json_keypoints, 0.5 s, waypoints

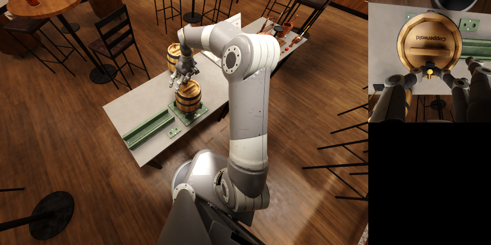R 524 462 283, -4 3 -100, -92 38 5, 7, tips 0 -16 174, 30 94 177, 0 15 177, -30 94 176. Base. Camera -9 183 917, 37 20 -91, 47 -88 0
{"arm": {"points": [528.1, 458.3, 403.3, 536.2, 456.4, 282.8, 510.9, 466.8, 284.0], "thumb": [0.0, -16.2, 173.5], "index": [30.3, 94.4, 176.5], "middle": [0.0, 14.5, 176.7], "ring": [-30.3, 94.4, 176.1]}, "base": [0.0, 0.0, 0.000]}

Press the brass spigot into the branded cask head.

{"arm": {"points": [528.5, 458.9, 402.0, 541.3, 453.8, 281.2, 505.6, 468.5, 283.0], "thumb": [0.0, -24.6, 174.3], "index": [30.3, 98.9, 174.6], "middle": [0.0, 22.2, 177.3], "ring": [-30.3, 99.0, 174.0]}}
